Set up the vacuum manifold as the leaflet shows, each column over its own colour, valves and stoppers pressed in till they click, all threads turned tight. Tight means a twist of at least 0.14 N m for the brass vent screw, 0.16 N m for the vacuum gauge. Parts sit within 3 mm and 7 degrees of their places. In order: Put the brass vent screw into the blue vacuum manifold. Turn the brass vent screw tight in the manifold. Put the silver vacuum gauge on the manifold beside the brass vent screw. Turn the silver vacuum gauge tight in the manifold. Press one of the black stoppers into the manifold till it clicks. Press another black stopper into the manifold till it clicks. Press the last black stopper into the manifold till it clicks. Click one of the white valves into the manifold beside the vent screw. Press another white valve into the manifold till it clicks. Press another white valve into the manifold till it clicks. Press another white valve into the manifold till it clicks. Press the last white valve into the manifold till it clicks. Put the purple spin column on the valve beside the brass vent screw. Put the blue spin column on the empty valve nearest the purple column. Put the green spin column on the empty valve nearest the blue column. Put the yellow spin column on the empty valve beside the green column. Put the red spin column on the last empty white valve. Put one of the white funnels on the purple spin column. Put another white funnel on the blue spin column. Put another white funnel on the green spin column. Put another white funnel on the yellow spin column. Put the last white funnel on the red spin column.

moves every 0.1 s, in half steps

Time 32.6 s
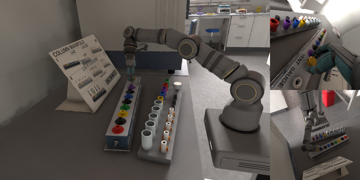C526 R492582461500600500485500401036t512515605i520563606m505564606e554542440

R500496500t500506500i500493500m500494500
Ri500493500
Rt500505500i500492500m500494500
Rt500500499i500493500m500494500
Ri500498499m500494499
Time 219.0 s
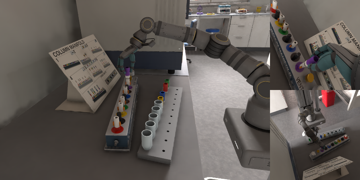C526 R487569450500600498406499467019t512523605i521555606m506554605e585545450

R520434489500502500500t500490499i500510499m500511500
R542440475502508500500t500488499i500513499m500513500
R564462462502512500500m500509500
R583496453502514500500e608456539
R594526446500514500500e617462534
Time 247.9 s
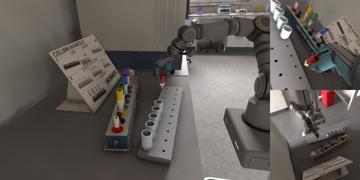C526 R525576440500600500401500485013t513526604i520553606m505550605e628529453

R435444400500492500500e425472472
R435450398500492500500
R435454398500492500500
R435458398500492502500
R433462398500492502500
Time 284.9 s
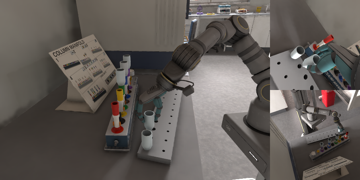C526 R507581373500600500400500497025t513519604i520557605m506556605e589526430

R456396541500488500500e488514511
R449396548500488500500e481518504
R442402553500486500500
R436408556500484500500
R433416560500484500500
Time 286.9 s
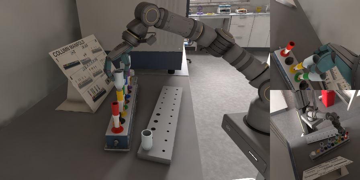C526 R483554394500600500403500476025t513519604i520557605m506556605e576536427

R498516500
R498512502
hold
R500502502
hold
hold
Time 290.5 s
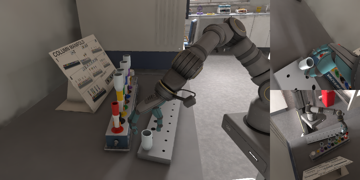C526 R504582361500600500400500498055t512505604i521573605m506573605e582527423

hold
hold
hold
R500512500t500504500i499497500m500497500
R500526500t500506500i499495500m500495500
R500536500t500506500i500495500
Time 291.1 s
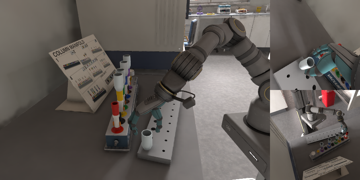C526 R504584361500600500400500498050t513508604i520571605m506571605e582527423

R500536500t500505500i500495500m500495500
R500530500t500504500i500495500m500495500
R500522502t500504500i500495500m500495500
R500512502t500504500i500495500m500495500
Rt500504500i500495500m500495500
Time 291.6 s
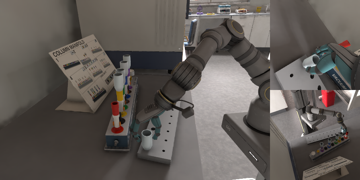C526 R504590361500600500400500498036t513514604i520563605m506563605e581529423

Rt500504500i500495500m500495500
Rt500504500i500495500m500495500
Rt500504500i500495500m500495500
Rt500499500i500499500m500495500
Rt500501500i500499500m500499500
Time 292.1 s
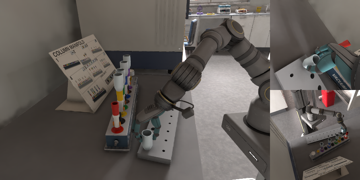C526 R504590361500600500400500498028t513517605i520558606m506557605e581529423

Rt501506499i500497499m500499499
Rt501512498i499495499m500497499
R500498500t501509499i499496499m500498499
R500486500m500497499
R500468502
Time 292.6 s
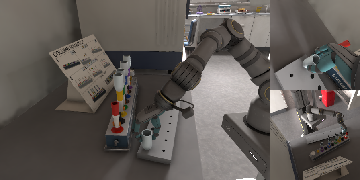C526 R504590361500600500400500498026t513519605i520558605m506557605e581528423

R498444502t500508498i500495499e508494503
R496424503t500509498e508492501
R487402506500498500500m500496499e506492497
R478386511500494500500t501509498i499495499e503494492
R465378518500490500500e494502487
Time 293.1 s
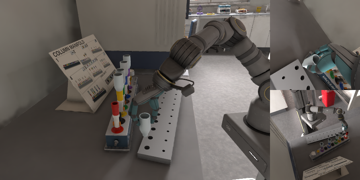C526 R502573362500600500400500496026t512519604i521558605m506557605e583527422

R452380524500486500500m499496498e481510479
R433392531500482500500t501510498i499494499m499495498
R420408538500480500500t501511498
R416438539500478500500i499494498
R422466538502480500500
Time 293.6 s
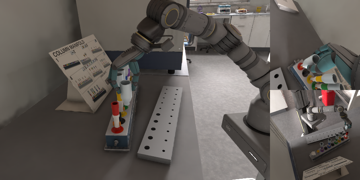C526 R488550368501600500401501483025t513519604i520557606m505557605e575532415

R443494531502486502500
R467510520502492502500
R485512510500496502500
hold
R498502502
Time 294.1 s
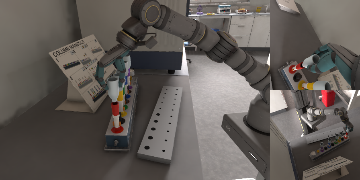C526 R481551372500600500403500476025t513519604i520557605m505557605e571536410

hold
hold
R502502500
R504506501
R502510500
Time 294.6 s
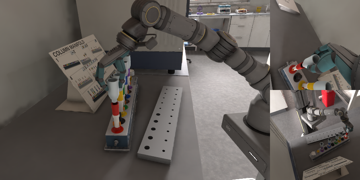C526 R481551372500600500403500476025t513519604i520557605m505557605e571536411

R502514500
R500518500
R500518502
R500516502
R500512502
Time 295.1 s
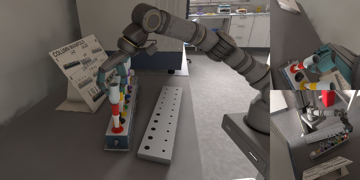C526 R481555372500600500403500476025t513519604i520557605m505557605e571536414

hold
hold
hold
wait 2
Rt500506499i500497499m500498499
Rt500501500i500499500m500499500
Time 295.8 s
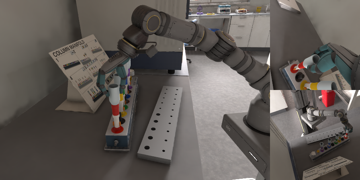C526 R481556372500600500403500476026t512519604i520558605m505557605e571536414

Rt500499500i500501500m500501500
R500498502t500498500i500502500m500502500
R500486502t500498500i500503500m500503500
R500470500t500497500i500503500m500503500
R510446499t500492500i500508500m500509500
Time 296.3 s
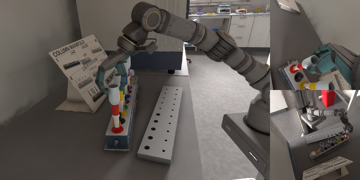C526 R481553372500600500403500476033t512515605i520561605m505560605e571536413

R522430499t500492500i500510500m500511500
R547418498
R565420497
R573432496
R567450497
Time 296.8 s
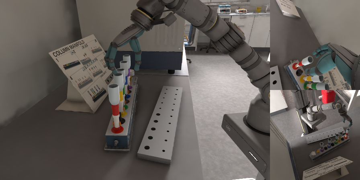C526 R492537371500600500403500476050t512508605i520570605m505571605e576529412

R551472497
R534488499
R518498500
hold
R502500500
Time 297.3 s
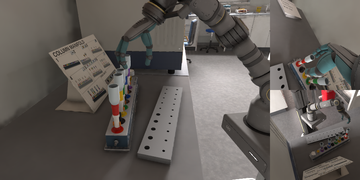C526 R498535371500600500403500476050t512508605i520570605m505571605e581526416

hold
hold
hold
hold
hold
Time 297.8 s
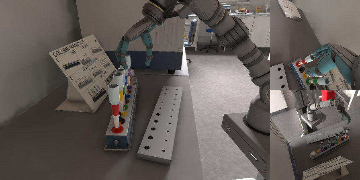C526 R498535370500600500403500476050t512508605i520570605m505571605e581526416

hold
hold
hold
hold
hold
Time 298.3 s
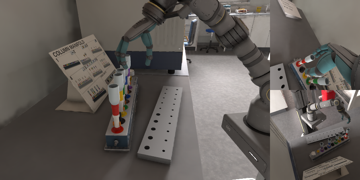C526 R498535370500600500403500476050t512508605i520570605m505571605e581526416

done
